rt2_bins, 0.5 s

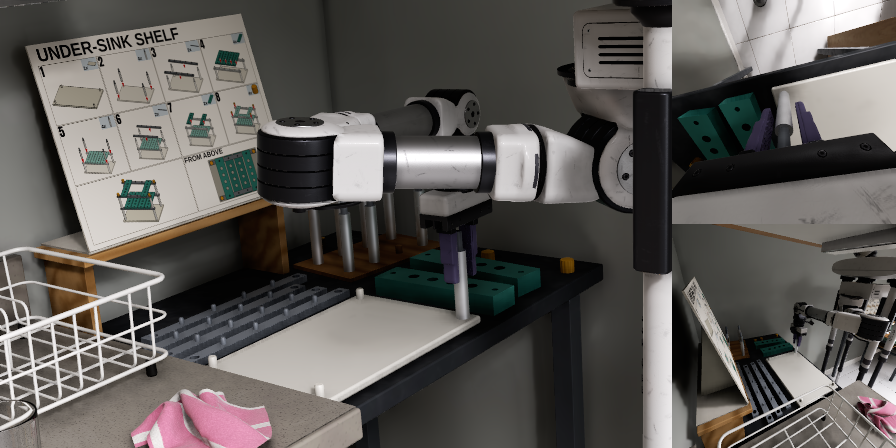R 535 -92 945, 0 0 -100, -1 100 0, 32. Base. Camera -320 1098 1406, 65 -72 -25, -75 -65 -9

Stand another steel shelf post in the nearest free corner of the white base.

0 128 128 143 128 128 128 178 128 128 128
